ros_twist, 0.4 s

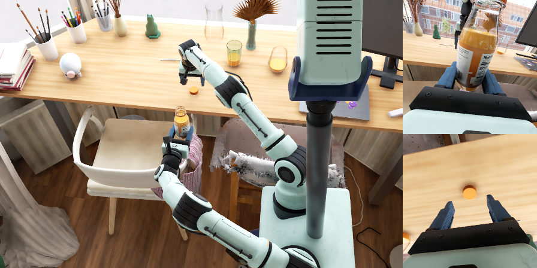R 349 -647 67, 0 -17 -98, 100 2 0, 76. L 339 -358 110, -9 -99 -9, -100 9 0, 56. Camera 89 533 1341, 12 -58 -81, -99 -15 -4

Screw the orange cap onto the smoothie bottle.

right_twist: {linear: {x: 0.005, y: -0.016, z: -0.089}, angular: {x: 0.00, y: 0.00, z: 0.00}}
right_gripper: {position: 0.076}
left_twist: {linear: {x: 0.000, y: 0.000, z: 0.000}, angular: {x: 0.00, y: 0.00, z: 0.00}}
left_gripper: {position: 0.045}
